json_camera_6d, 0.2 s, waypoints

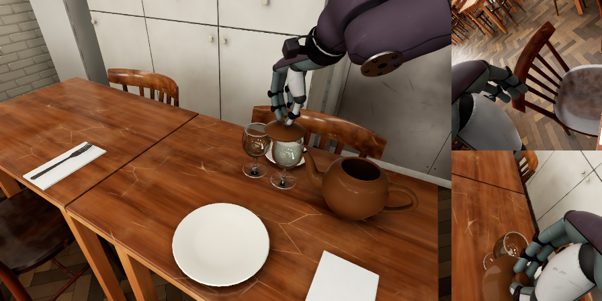R 121 -69 558, 0 81 58, -39 -53 75, 11, tips 15 29 140, 21 55 141, 3 56 141, -12 49 136, -27 52 121. L 187 150 194, 2 81 58, 97 -14 17, 114, tips 15 24 137, 21 -109 141, 4 -109 141, -13 -110 136, -28 -111 118. Camera 1238, -1 -81 -59
{"right": {"position": [0.121, -0.069, 0.558], "rotation": [-0.919, 0.229, -0.320, -0.394, -0.535, 0.748], "gripper": 0.011, "thumb": [0.015, 0.029, 0.140], "index": [0.021, 0.055, 0.141], "middle": [0.003, 0.056, 0.141], "ring": [-0.012, 0.049, 0.136], "little": [-0.027, 0.052, 0.121]}, "left": {"position": [0.187, 0.150, 0.194], "rotation": [-0.227, -0.565, 0.793, 0.974, -0.145, 0.175], "gripper": 0.114, "thumb": [0.015, 0.024, 0.137], "index": [0.021, -0.109, 0.141], "middle": [0.004, -0.109, 0.141], "ring": [-0.013, -0.110, 0.136], "little": [-0.028, -0.111, 0.118]}}

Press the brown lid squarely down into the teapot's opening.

{"right": {"position": [0.192, -0.054, 0.551], "rotation": [-0.965, 0.163, -0.206, -0.263, -0.561, 0.785], "gripper": 0.000, "thumb": [0.016, 0.042, 0.136], "index": [0.020, 0.046, 0.138], "middle": [0.004, 0.052, 0.139], "ring": [-0.012, 0.050, 0.136], "little": [-0.027, 0.052, 0.121]}, "left": {"position": [0.187, 0.151, 0.194], "rotation": [-0.227, -0.567, 0.792, 0.974, -0.143, 0.177], "gripper": 0.114, "thumb": [0.015, 0.024, 0.137], "index": [0.021, -0.109, 0.141], "middle": [0.004, -0.109, 0.141], "ring": [-0.013, -0.110, 0.136], "little": [-0.028, -0.111, 0.118]}}
